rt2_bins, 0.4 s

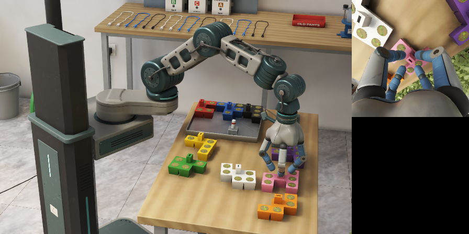R 233 -600 865, 0 0 -100, 56 -83 0, 36, tips 0 -28 157, 28 0 157, 0 28 157, -29 0 157. Base. Camera -1010 -1463 1740, 61 66 -43, 73 -68 1

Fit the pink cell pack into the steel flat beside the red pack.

0 128 128 117 128 128 128 217 128 132 128 124 128 128 128 125 128 130 128 128 128 128 128
